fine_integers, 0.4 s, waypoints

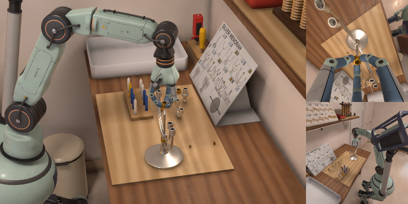R 431 -193 251, 0 -1 -100, -43 90 -1, 17, tips 0 -16 146, 14 8 147, -15 8 147. Base. Camera 27 -1601 1201, 21 81 -54, 97 -25 0
43074,-19269,25138,6854,-30605,99,1662,0,-1574,14611,1419,821,14669,-1455,838,14653,0,0,0

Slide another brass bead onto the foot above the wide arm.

43045,-19126,24490,6851,-30617,293,184,0,-406,14008,-205,-143,13737,176,-119,13718,2,2,0
